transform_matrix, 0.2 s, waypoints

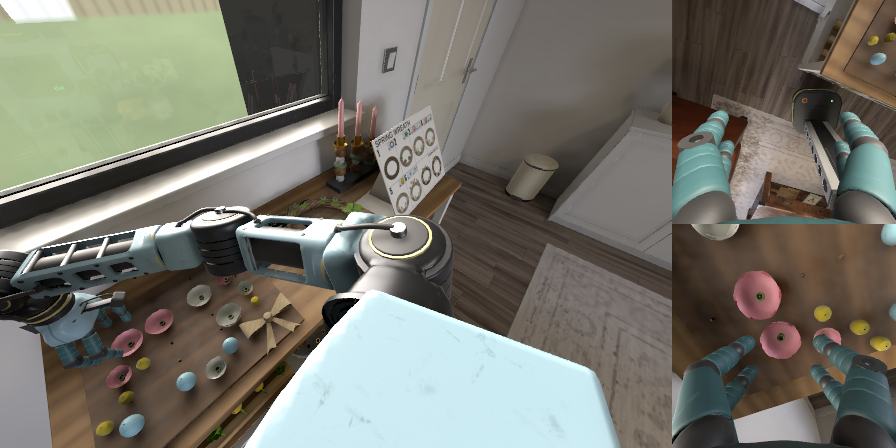R 580 -47 75, 0 -1 -100, -70 72 0, 60, tips 19 -38 131, 19 38 131, -19 38 131, -19 -38 131. L 345 307 282, 0 0 -100, 0 -100 0, 112, tips 19 66 131, 19 -66 131, -19 -66 131, -19 66 131. Base. Head -67 45. Camera 86 -73 580, 27 -65 -71, -92 -39 0
right matrix: -0.716 -0.698 -0.002 0.580 -0.698 0.716 -0.008 -0.047 0.007 -0.004 -1.000 0.075; gripper: 0.060; thumb: 0.019 -0.038 0.131; index: 0.019 0.038 0.131; middle: -0.019 0.038 0.131; ring: -0.019 -0.038 0.131
left matrix: 1.000 0.000 -0.002 0.345 0.000 -1.000 0.000 0.307 -0.002 0.000 -1.000 0.282; gripper: 0.112; thumb: 0.019 0.066 0.131; index: 0.019 -0.066 0.131; middle: -0.019 -0.066 0.131; ring: -0.019 0.066 0.131
base: 0.000 0.000 0.000
head: -1.168 0.790

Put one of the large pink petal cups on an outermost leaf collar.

right matrix: -0.717 -0.697 0.001 0.581 -0.697 0.717 -0.006 -0.047 0.004 -0.005 -1.000 0.073; thumb: 0.019 -0.038 0.132; index: 0.019 0.039 0.131; middle: -0.019 0.039 0.131
left matrix: 1.000 0.001 -0.001 0.345 0.001 -1.000 0.001 0.307 -0.001 -0.001 -1.000 0.282
